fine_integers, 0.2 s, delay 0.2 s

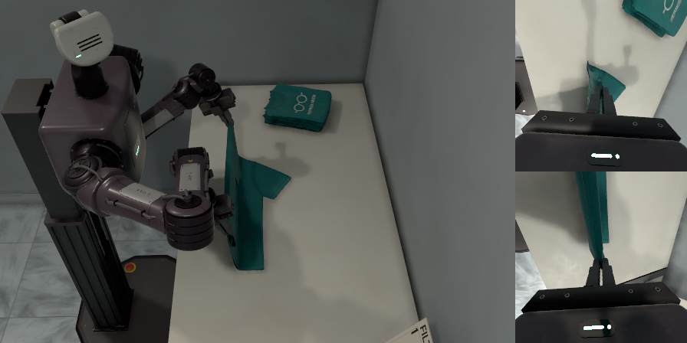R 359 -137 189, 36 0 -93, 93 0 36, 4. L 362 311 188, 36 0 -93, 93 -1 36, 4. Base. Camera 437 -1040 1402, 1 68 -73, 100 -3 -1
35942,-13660,18938,20153,20198,3730,418,36245,31063,18759,20327,20100,3774,389,0,0,0

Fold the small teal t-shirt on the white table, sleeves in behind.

36115,-13674,18931,20157,20198,3725,153,36386,31103,18750,20332,20131,3708,0,-1,4,-4
